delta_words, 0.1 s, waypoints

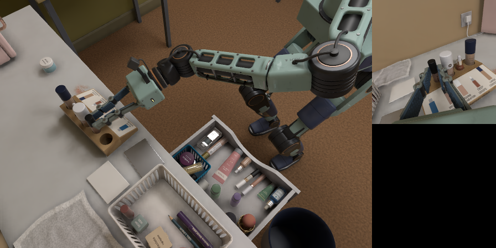R -255 614 377, -84 28 -46, -48 1 88, 20. Base. Camera 921, -2 86 50, 100 3 0

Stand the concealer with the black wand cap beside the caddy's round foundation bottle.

R right 0 tipaway 0 open 10 B500500500
